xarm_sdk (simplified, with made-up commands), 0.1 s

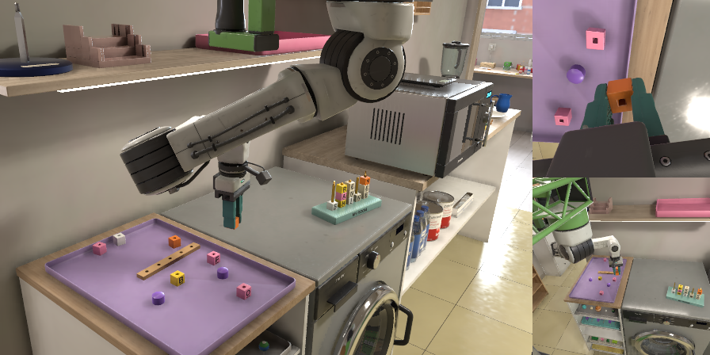R 661 -27 117, 0 0 -100, 34 -94 0, 23. Base. Camera -82 704 624, 62 -70 -35, -74 -67 3
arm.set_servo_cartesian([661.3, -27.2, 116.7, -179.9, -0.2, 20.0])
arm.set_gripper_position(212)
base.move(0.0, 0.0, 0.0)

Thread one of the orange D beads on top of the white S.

arm.set_servo_cartesian([658.8, -61.2, 121.4, -179.9, -0.2, 10.0])
arm.set_gripper_position(130)
base.move(0.0, 0.1, 0.0)
